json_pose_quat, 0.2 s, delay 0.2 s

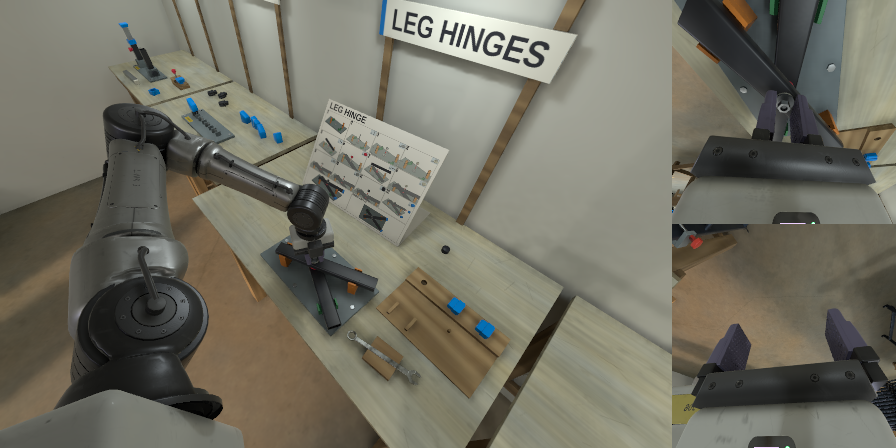R 299 -359 257, 0 0 -100, 0 -100 0, 94. L 284 458 74, 0 0 -100, 99 -11 0, 20. Base. Head 68 49. Camera 189 72 647, 25 61 -75, 93 -37 0
{"right": {"position": [0.299, -0.359, 0.257], "rotation": [0.000, -1.000, 0.000, 0.000], "gripper": 0.094}, "left": {"position": [0.284, 0.458, 0.074], "rotation": [0.002, -0.744, -0.668, 0.000], "gripper": 0.020}, "base": [0.000, 0.000, 0.000], "head": [1.187, 0.855]}

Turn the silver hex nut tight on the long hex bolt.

{"left": {"position": [0.283, 0.458, 0.074], "rotation": [-0.002, -0.527, -0.850, -0.002], "gripper": 0.000}, "head": [1.185, 0.855]}
